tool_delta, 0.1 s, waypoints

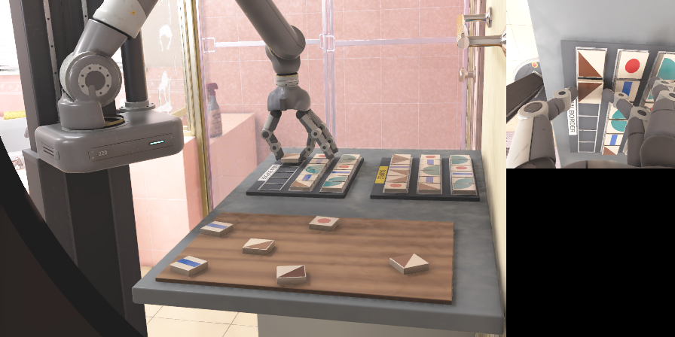R 79 425 1712, 2 100 -1, 96 -2 -29, 43, tips 0 -35 176, 30 106 170, 0 31 179, -30 106 171. Base. Camera 472, -1 26 96, 100 6 0

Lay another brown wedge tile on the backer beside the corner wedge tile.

R500500511500500499486t500505499i500500500m500493498r500500499 B500500500
